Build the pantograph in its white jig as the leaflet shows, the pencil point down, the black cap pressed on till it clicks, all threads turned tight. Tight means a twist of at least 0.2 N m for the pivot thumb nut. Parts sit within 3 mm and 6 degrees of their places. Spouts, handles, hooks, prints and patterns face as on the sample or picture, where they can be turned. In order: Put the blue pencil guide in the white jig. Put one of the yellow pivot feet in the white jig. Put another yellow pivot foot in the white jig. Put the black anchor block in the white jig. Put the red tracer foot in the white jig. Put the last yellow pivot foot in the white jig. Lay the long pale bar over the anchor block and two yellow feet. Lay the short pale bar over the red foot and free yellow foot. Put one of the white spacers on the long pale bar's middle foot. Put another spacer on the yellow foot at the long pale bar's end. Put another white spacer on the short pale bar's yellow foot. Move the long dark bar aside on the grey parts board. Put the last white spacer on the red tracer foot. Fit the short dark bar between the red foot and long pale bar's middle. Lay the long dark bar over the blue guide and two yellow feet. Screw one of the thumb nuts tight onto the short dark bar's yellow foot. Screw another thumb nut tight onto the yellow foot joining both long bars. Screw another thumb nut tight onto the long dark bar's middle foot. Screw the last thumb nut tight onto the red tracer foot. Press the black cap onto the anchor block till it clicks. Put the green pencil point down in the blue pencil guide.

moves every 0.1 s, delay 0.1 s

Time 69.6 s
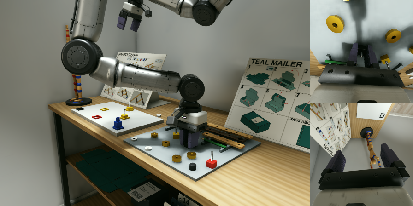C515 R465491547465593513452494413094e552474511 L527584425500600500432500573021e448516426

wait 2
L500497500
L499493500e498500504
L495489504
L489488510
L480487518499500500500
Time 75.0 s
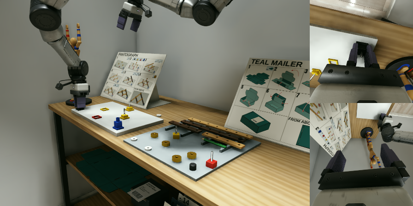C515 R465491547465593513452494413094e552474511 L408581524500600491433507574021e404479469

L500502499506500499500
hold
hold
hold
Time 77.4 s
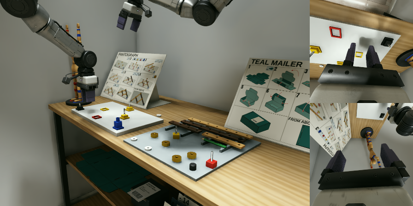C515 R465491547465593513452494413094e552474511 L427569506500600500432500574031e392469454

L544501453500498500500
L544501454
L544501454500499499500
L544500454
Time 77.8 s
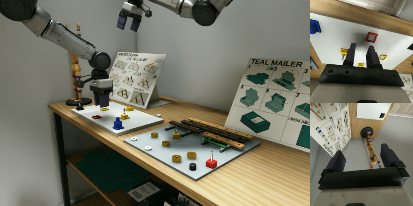C515 R465491547465593513452494413094e552474511 L446569486500600500431500572031e393474449

L544501453499499500500
L544501453
L544501453500499500500
L544501453500498500500
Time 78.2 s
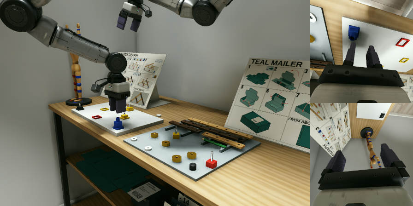C515 R465491547465593513452494413094e552474511 L466569467500600500430500571031e399483443

L544501453e525528483
L544500453500499500500e528527482
L544500453
L544501453500499500500
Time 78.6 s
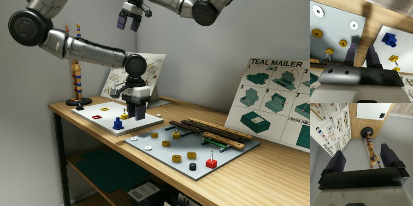C515 R465491547465593513452494413094e552474511 L486570447500600500428500570031e410495435

L544501453
L544500453500499500500
L544500453e539520474
L544500453500499500500e540517474
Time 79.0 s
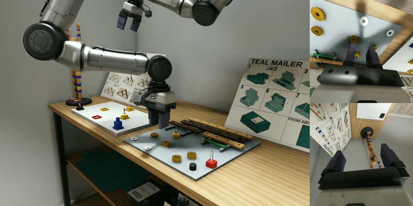C515 R465491547465593513452494413094e552474511 L505570427500600500428500569031e426506424

L544500454e541513472
L542501454499499500500e542510471
L539503458e539507474
L533505465500499500500e534504479
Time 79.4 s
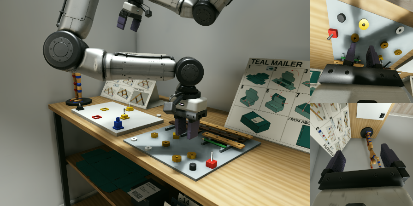C515 R465491547465593513452494413094e552474511 L525570408500600500427500568031e444512412

L525506474
L518506481500499499500
L510505489
L503505496
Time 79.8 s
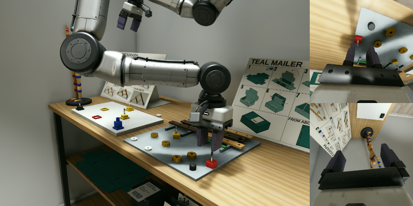C515 R465491547465593513452494413094e552474511 L537572396500600500426500567031e457513405

L500503500
hold
hold
hold
hold
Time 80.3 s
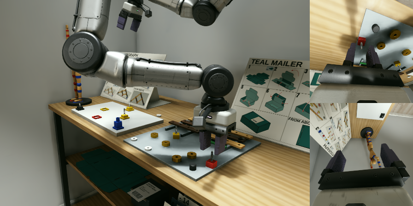C515 R465491547465593513452494413094e552474511 L538574395500600500425500567031e458513405

L500504500
L500508500
L500513500500499501500
L500517501
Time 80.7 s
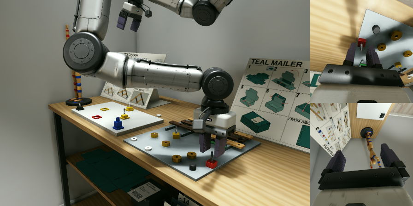C515 R465491547465593513452494413094e552474511 L538576395500600500425500567031e458513405

L500517500
L500515500
L500510500
L500505500
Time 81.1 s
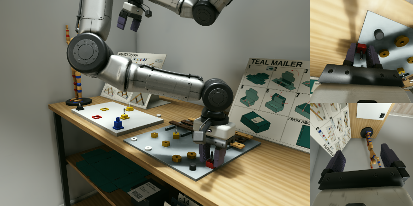C515 R465491547465593513452494413094e552474511 L538583395499600500425499566031e460514405

hold
hold
L500500500500500500469
hold
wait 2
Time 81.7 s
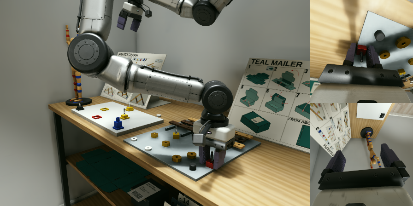C515 R465491547465593513452494413094e552474511 L538584395499600500425499566031e461514405

hold
hold
hold
hold
L500496500
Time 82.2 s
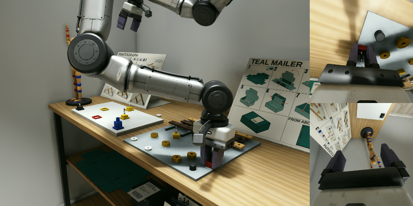C515 R465491547465593513452494413094e552474511 L538584395499600500425499566021e461514405

L500492500
L500486500e496500501
L499480501e493500502
L494476507
